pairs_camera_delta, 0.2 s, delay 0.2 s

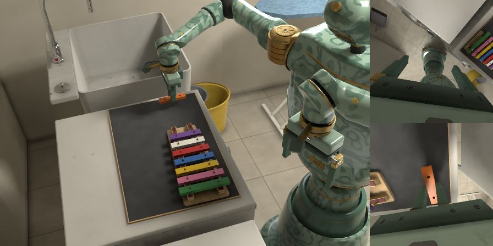R -48 -102 1603, 5 75 66, -30 -62 72, 22. L 275 97 955, 6 74 67, -62 -50 60, 110. Base. Camera 1056, -6 -74 -67

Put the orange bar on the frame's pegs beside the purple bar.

R: position x=+17 y=+26 z=-87 rotation rx=+0.3 ry=+1.3 rz=+0.9 grip=-22 | L: position x=+0 y=+0 z=+0 | base forward=+0 left=+0 turn_left=+0.0
